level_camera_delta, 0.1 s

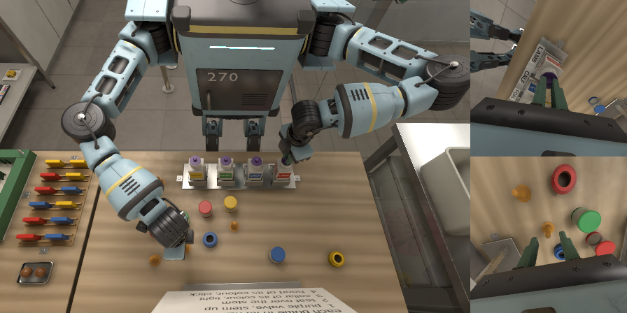R -127 785 131, -1 100 0, -2 0 100, 42. L 200 700 382, 1 100 0, 36 0 -93, 11. Base. Camera 863, 4 88 48, 100 -4 0

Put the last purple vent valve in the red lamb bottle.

R500500500 L500504500500500500497
